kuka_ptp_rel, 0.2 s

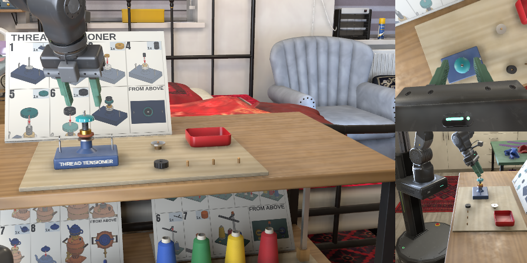R joints -8 22 106 15 24 155, 526 23 145, 46 17 -87, 35 -94 0, 49. Torso joints 416. Camera -282 -607 328, 88 40 -24, 42 -91 0

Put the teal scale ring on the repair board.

PTP_REL {A1 0.10, A2 0.03, A3 -0.01, A4 0.12, A5 0.00, A6 -0.20}
